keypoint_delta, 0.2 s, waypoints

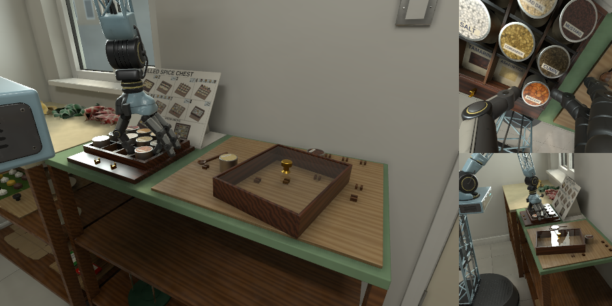R -270 312 759, 4 100 0, 100 -4 -8, 59, tips 0 -42 176, 30 100 174, 0 40 178, -30 99 174. Base. Camera 381, 0 40 92, 100 0 0

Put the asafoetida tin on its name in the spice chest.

R500500500495499501505499500t500496500i500519488m500503500r500517490
